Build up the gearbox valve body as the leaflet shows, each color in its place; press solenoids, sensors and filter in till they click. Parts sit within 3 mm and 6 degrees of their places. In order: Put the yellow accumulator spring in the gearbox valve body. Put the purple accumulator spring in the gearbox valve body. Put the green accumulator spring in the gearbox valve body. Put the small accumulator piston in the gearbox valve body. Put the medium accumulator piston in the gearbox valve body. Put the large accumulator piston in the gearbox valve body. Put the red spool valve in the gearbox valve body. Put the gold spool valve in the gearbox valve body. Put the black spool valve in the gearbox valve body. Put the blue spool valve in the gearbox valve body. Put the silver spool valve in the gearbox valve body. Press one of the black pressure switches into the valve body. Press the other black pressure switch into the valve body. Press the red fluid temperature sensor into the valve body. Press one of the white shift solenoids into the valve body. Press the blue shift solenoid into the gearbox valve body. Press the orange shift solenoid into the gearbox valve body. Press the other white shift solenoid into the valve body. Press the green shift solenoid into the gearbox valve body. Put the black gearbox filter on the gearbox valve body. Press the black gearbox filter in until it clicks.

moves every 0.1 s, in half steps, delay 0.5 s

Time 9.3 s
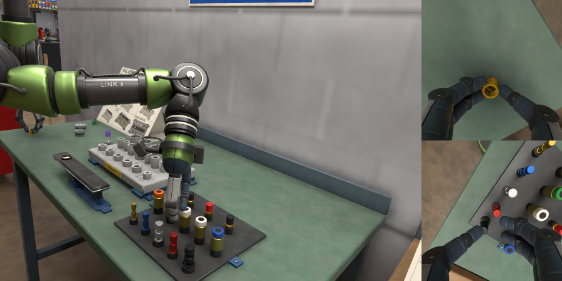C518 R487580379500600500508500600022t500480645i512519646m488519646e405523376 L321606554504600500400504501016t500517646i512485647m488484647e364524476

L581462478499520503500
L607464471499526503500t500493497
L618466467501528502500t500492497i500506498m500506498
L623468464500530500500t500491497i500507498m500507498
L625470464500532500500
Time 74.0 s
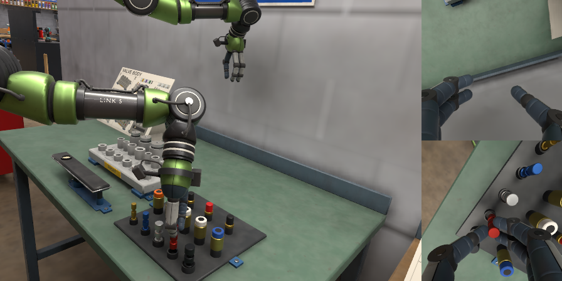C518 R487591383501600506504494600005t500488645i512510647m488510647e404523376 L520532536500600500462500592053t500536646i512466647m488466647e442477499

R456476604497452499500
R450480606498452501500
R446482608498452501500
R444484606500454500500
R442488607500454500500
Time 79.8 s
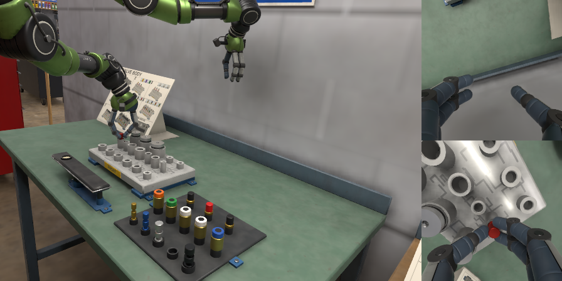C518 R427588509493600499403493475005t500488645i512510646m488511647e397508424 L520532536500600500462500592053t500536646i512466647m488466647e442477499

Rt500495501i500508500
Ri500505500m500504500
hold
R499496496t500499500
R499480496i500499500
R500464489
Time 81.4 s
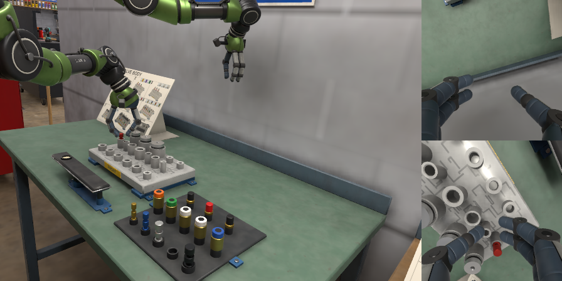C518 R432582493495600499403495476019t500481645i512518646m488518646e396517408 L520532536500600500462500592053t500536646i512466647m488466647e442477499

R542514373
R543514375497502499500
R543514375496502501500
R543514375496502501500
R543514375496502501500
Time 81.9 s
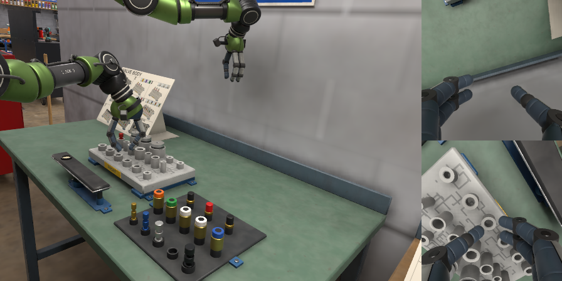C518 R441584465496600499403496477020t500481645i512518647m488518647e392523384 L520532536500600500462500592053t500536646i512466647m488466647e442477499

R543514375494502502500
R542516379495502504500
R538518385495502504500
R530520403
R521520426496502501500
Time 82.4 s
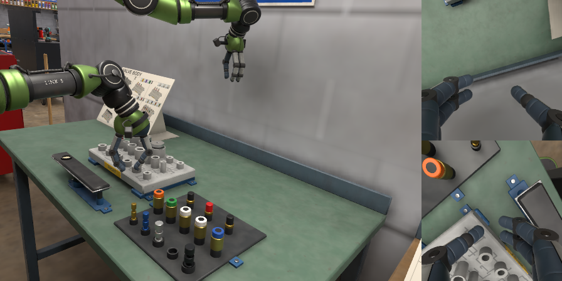C518 R450587441496600498402495479020t500481645i512518647m488518647e384524368 L520532536500600500462500592053t500536646i512466647m488466647e442477499

R514514456
hold
R500500494
hold
hold
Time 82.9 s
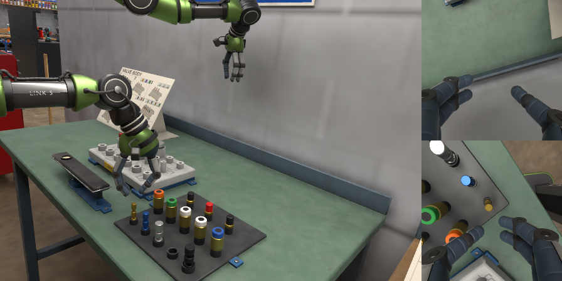C518 R460591414492600495402491480020t500481645i512518647m488518647e376523364 L520532536500600500462500592053t500536646i512466647m488466647e442477499

hold
R498510501
R498520501
R498524501
R498522501
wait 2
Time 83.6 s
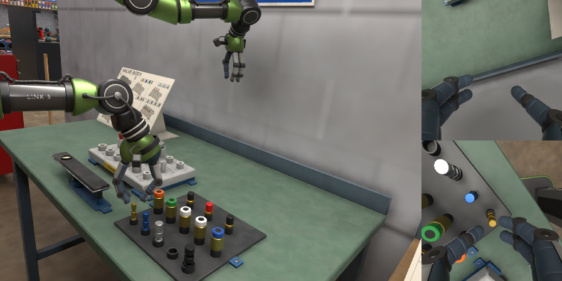C518 R461592410492600494402491481020t500481645i512518647m488518647e375523365 L520532536500600500462500592053t500536646i512466647m488466647e442477499

hold
Rt500503500i500495499m500495499
R497500499t500504500i500494499m500494499
Ri500494500m500494500
Rt500504500i500495500m500495500
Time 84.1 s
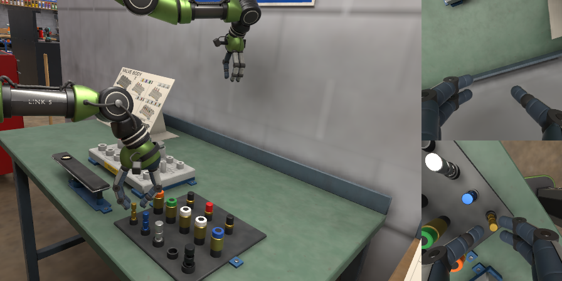C518 R461596410492600494402491481020t500481645i512518647m488518647e376523365 L520532536500600500462500592053t500536646i512466647m488466647e442477499

Rt500504500i500495500m500495500
Ri500495500m500495500
Ri500498500m500495500
Rt500499500i500500499m500495500
Rt500503499i500497498m500498499
Rt500507497i500493497m500497497
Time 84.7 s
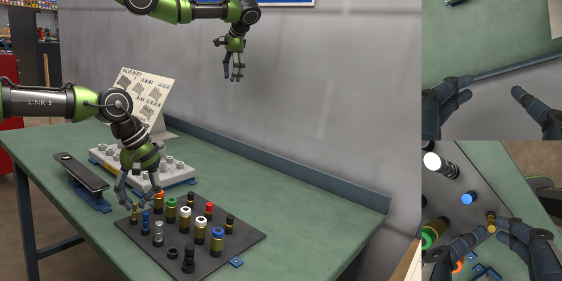C518 R461597410492600494402491481010t500485645i512512647m488512647e376523365 L520532536500600500462500592053t500536646i512466647m488466647e442477499

Rt500511496i500490497m500495497
hold
R498496501t500508497i500490496
R498482501i500488495m500498499
R498466505
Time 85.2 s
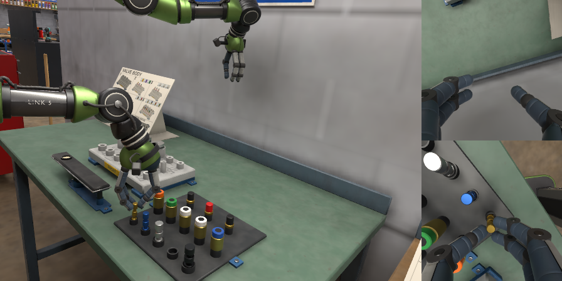C518 R461597410492600494402491481005t500486645i512510647m488506647e376523365 L520532536500600500462500592053t500536646i512466647m488466647e442477499

R490458525499498498500
R482460549501496497500
R474464578503494497500
R468466602505492496500
R464468614505490496500
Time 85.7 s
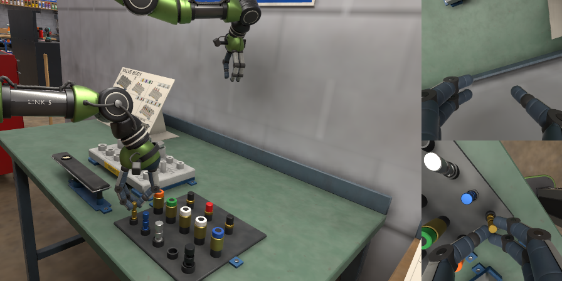C518 R461596410492600494402491481000t500490644i512511647m488501644e376523365 L520532536500600500462500592053t500536646i512466647m488466647e442477499

R461470619503490497500
R461472619503490497500
R459472620503490497500
R461474619504490499500
R459476620502490499500
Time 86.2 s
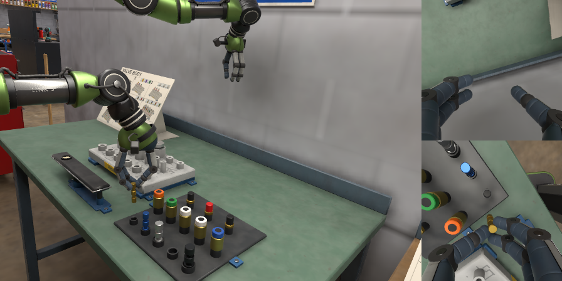C518 R457588422495600495403494478000t500490644i512511647m488501643e378524364 L520532536500600500462500592053t500536646i512466647m488466647e442477499

R462478621501490502500
R462478621501490502500
R462478621501492502500
R460480622499490503500
R460484622497490503500
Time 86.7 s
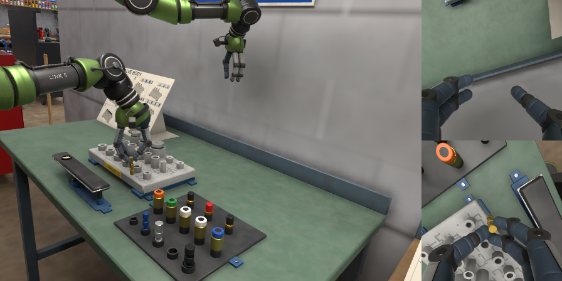C518 R450582448498600497405497470000t500490644i512511647m488501643e387524372 L520532536500600500462500592053t500536646i512466647m488466647e442477499

R462488621497490503500
R462492617497492503500
R466496609498492505500
R471502588498492505500
R477506564t500506498i500487495
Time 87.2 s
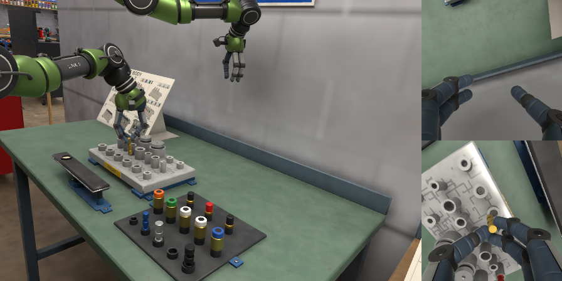C518 R441578475497600496407496464000t500490644i512511647m488501643e394522390 L520532536500600500462500592053t500536646i512466647m488466647e442477499

R485506535
hold
hold
hold
hold
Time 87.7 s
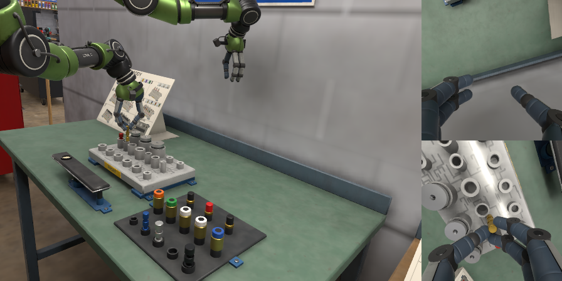C518 R434577500495600492410492458000t500490644i512511647m488501643e398514413 L520533536500600500462500592053t500536646i512466647m488466647e442477499

hold
hold
hold
R498502494497500499500
R497506493496500500500
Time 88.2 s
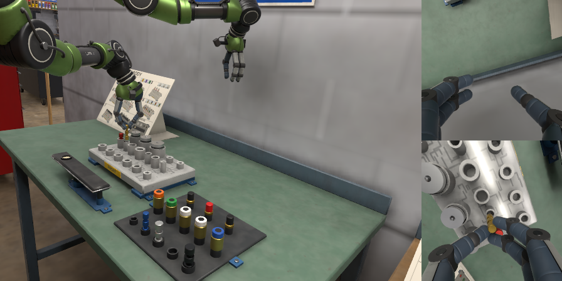C518 R432578505494600492410491457000t500489645i512510647m488501643e398512418 L520532536500600500462500592053t500536646i512466647m488466647e442477499

R497510493
R499512496
R499514496
R499512498
R499514496
R497512497
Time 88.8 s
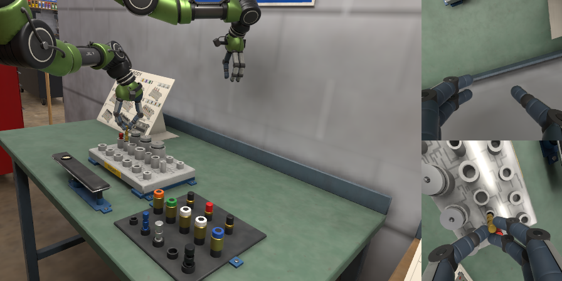C518 R432579504494599491410491457000t500489645i512510647m488501643e398512418 L520532536500600500462500592053t500536646i512466647m488466647e442477499

R497512497
R497512499
R499514498
R499512496
R499512496
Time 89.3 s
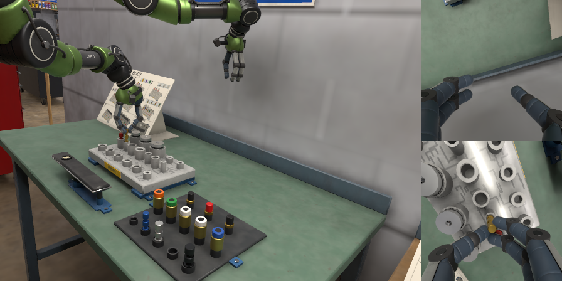C518 R432582504494599490410490457000t500489645i512510647m488501643e399511419 L520533536500600500462500592053t500536646i512466647m488466647e442477499

R499512496
R499512498
R499512498
R499512496
R497508497
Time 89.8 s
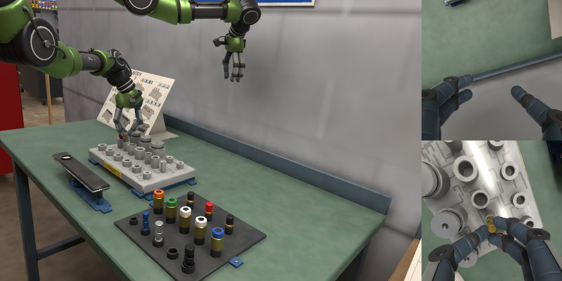C518 R432585504494599490410490457000t500489645i512510647m488501643e399511419 L520533536500600500462500592053t500536646i512466647m488466647e442477499

hold
hold
hold
R499502498t500503499i500493498
Rt500501500i500499500m500499500
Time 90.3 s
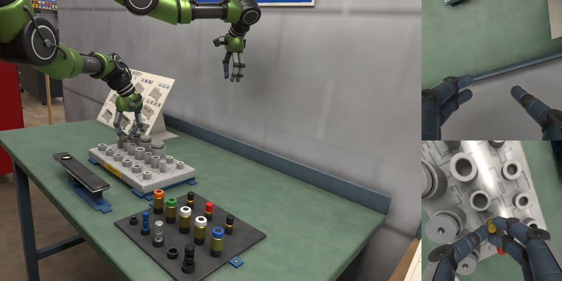C518 R432588504494599490410490457000t500489645i512510647m488501643e399510420 L520532536500600500462500592053t500536646i512466647m488466647e442477499

Rt500498500i500501500m500502500
Rt500497500i500503499m500503500
Rt500496500i500503499m500505500
Rt500493500i500507499m500511501
Rm500512503
Rt500497501i500504500m500511503
Rm500507502
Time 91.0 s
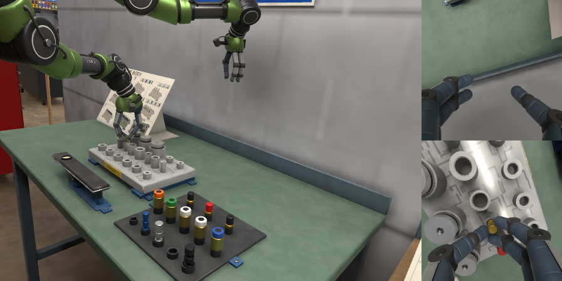C518 R432588504494599490410490457001t500488645i512512648m488501643e399510420 L520533536500600500462500592053t500536646i512466647m488466647e442477499

R499498496m500504501
R500488496
R502474493t500499500m500502500
R510466475502502499500
R525472446501508497500m500501500
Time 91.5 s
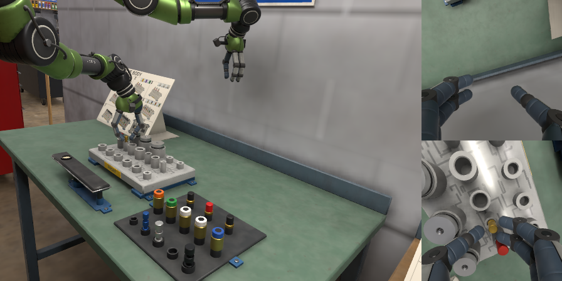C518 R432588504494599490410491457018t500481645i512518647m488514646e399510420 L520532536500600500462500592053t500536646i512466647m488466647e442477499

R541484414503514497500t500496500i500503500m500504500
R551494391503518497500
R560498379505518496500
R560500375505518496500
R560502375505520496500
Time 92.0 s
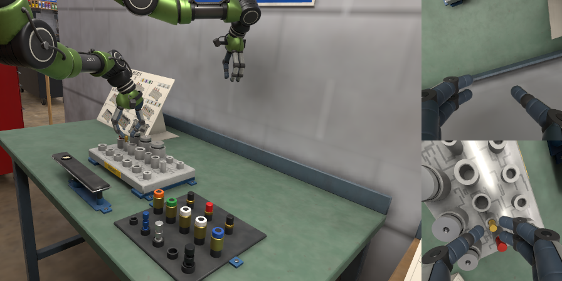C518 R433584502494599491410491457020t500481646i512518647m488518646e399512418 L520533536500600499462501592053t500536646i512466647m488466647e442477499

R560504375503520497500
R560504375502520495500
R560504375500520496500
R560506375501520497500
R560506375501520497500
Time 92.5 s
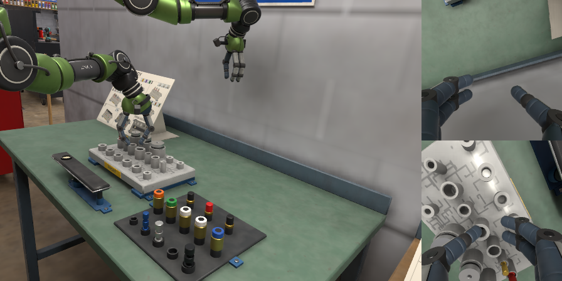C518 R445583479496600495405495469027t500477646i512521647m488521646e397520398 L520532536500600500462500592053t500536646i512466647m488466647e442477499

R558506376501520497500
R557506374501520497500
R557506374502520499500
R557506374500520500500
R558506376500518500500
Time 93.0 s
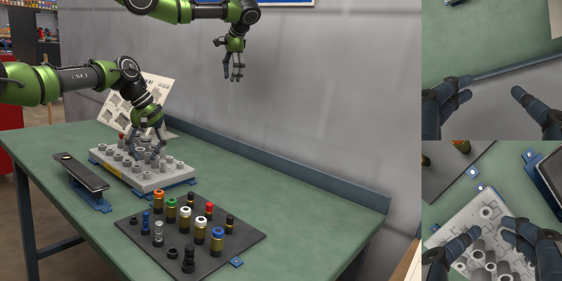C518 R459584452497600498401497484027t500477646i512521647m488521646e393524381 L520532536500600500462500592053t500536646i512466647m488466647e442477499

R558506376500518500500
R557506374498520501500
R558506376498520501500
R558506376498520501500
R558508376500520500500
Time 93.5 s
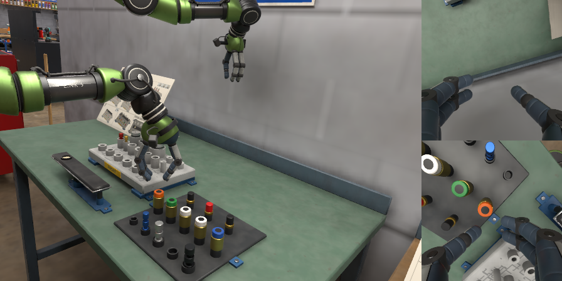C518 R472586425497600500400497499027t500477646i512521647m488521646e388524373 L520532536500600500462500592053t500536646i512466647m488466647e442477499

R557510378500520500500
R556512381499520503500
R550514394499516503500
R541518414499512503500
R526518443500508500500
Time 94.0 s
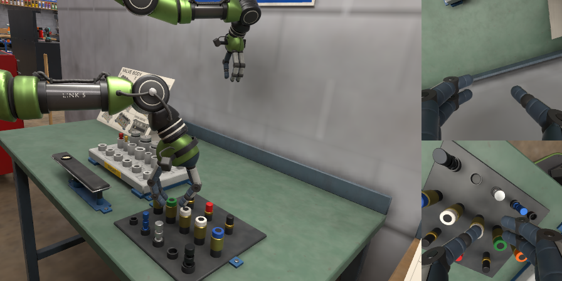C518 R485588398496600501401495513027t500477646i512521647m488521646e388524372 L520532536500600500462500592053t500536646i512466647m488466647e442477499

R513510472
hold
R499498498
hold
hold
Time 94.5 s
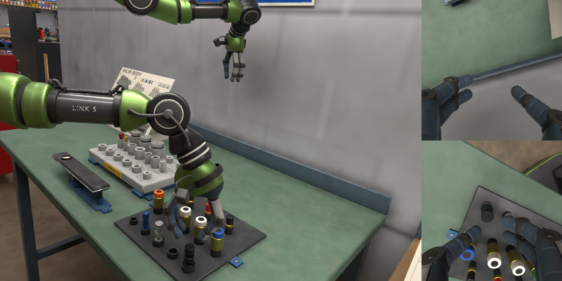C518 R497591375494600502404493525027t500477646i512521647m488521646e396524373 L520532536500600500462500592053t500536646i512466647m488466647e442477499

hold
hold
hold
R498498501
hold
hold
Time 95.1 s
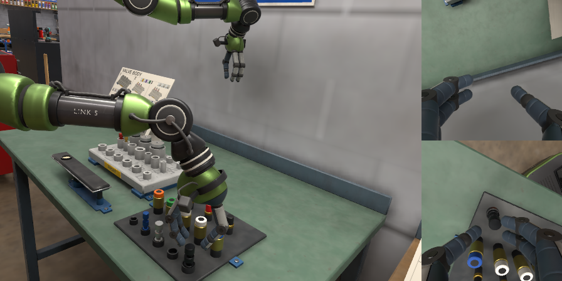C518 R498592373494600502404494527027t500477646i512521647m488521646e398524373 L520532536500600500462500592053t500536646i512466647m488466647e442477499

R496506500500502500500
R493516498
R491524499
R493526498
R496518500
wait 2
Rt500505500i500496500m500496500
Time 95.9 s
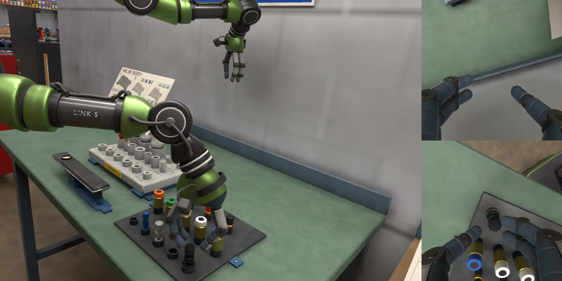C518 R497594373494600502404494527027t500477646i512521647m488521646e398524373 L520532536500600500462500592053t500536646i512466647m488466647e442477499

Rt500506500i500495500
Rt500506500i500495500m500496500
Rt500506500i500495500m500495500
Rt500506500i500495500
Rt500506500i500495500m500496500
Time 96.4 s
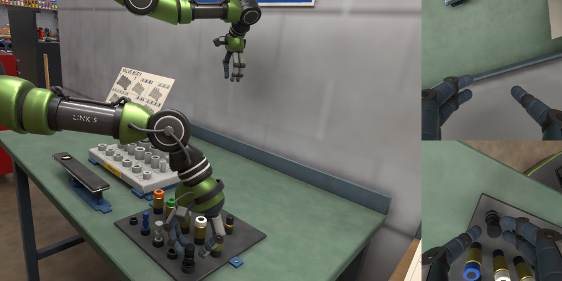C518 R497597373494600502404494527027t500477646i512521647m488521646e398524373 L520532536500600500462500592053t500536646i512466647m488466647e442477499

Rt500501499i500499499m500495500
Rt500504498i500497498m500498499
Rt500508496i500494497m500495498
Rt500511495i500492497m500494497
R498496501t500509497i500494498m500495498
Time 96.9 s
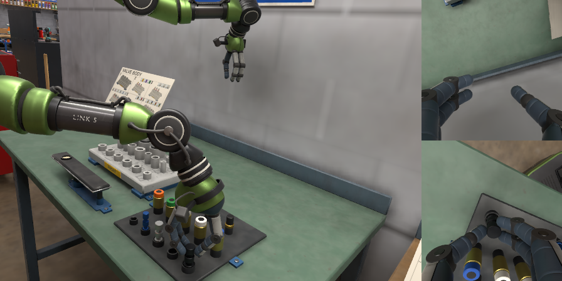C518 R497597373494600502404494527013t500485646i512515647m488516647e398524373 L520532536500600500462500592053t500536646i512466647m488466647e442477499

R498480501t500507497
R496460506m500494498
R486446525499496498500
R474442550499494498500
R459448579499490498500
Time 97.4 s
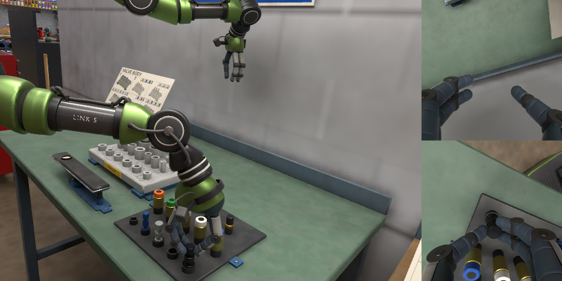C518 R497597373494600502404494527010t500487645i512514646m488515646e398524373 L520532536500600500462500592053t500536646i512466647m488466647e442477499

R452452599499486498500
R447460610499484498500t500509497i500492498m500493497
R447466614499484498500m500492497
R445472617502484499500t500510496i500491497
R445474617502484499500m500492497
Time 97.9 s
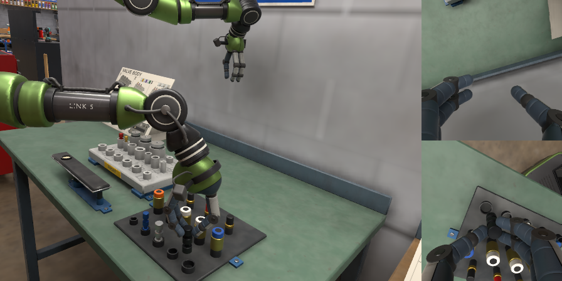C518 R494588379495600501403495525010t500487645i512514646m488515646e395524373 L520532536500600500462500592053t500536646i512466647m488466647e442477499

R444478617502484499500
R444480617500484500500
R444484617500484500500
R444486619502484499500
R444488619502484499500
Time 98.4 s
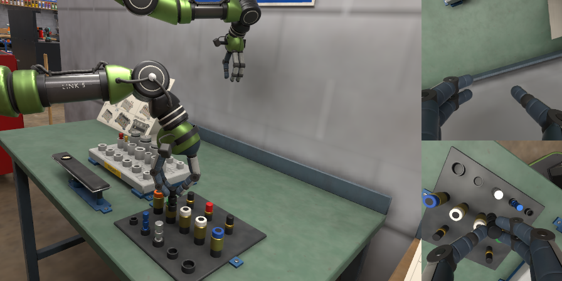C518 R483580403497600500401497514010t500487645i512514647m488514646e388524372 L520532536500600500462500592053t500536646i512466647m488466647e442477499

R444490619501484502500
R444492619501484502500
R444494619501484502500
R444494619501484502500
R444494619501484502500
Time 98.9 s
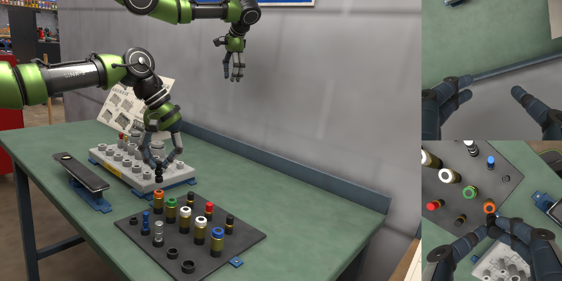C518 R471576428498600499400498502010t500487645i512514647m488514646e388524373 L520532536500600500462500592053t500536646i512466647m488466647e442477499

R444496617501484502500
R444498617501484504500
R444500617501484504500
R444500617501484504500
R447502614501484504500
